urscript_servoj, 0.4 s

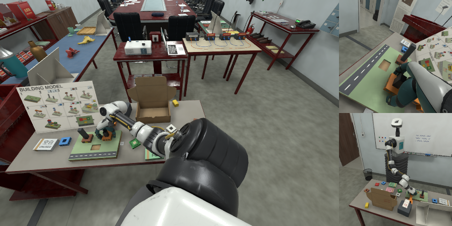R joints 27 19 68 49 -72 -37, 546 -289 45, -8 18 -98, 86 51 3, 62, tips 15 8 125, 23 85 125, 6 85 125, -10 41 60, -22 40 54. Torso joints 426. Base. Head -65 48. Camera 27 -73 729, 28 -60 -75, -90 -43 0
servoj([0.4783, 0.3369, 1.1954, 0.8566, -1.2600, -0.6467])
rq_move(92)
set_thumb([0.015, 0.008, 0.125])
set_index([0.023, 0.085, 0.125])
set_middle([0.006, 0.085, 0.125])
set_ring([-0.010, 0.041, 0.060])
set_little([-0.022, 0.040, 0.054])
set_torso([0.426])
set_base([0.000, 0.000, 0.0000])
set_head([-1.1259, 0.8374])

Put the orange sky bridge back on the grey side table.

servoj([0.5450, 0.3559, 1.0835, 0.8741, -1.2526, -0.6935])
rq_move(95)
set_thumb([0.015, 0.009, 0.125])
set_index([0.023, 0.084, 0.125])
set_middle([0.006, 0.084, 0.125])
set_ring([-0.010, 0.040, 0.064])
set_little([-0.022, 0.040, 0.058])
set_base([0.000, 0.000, -0.0005])
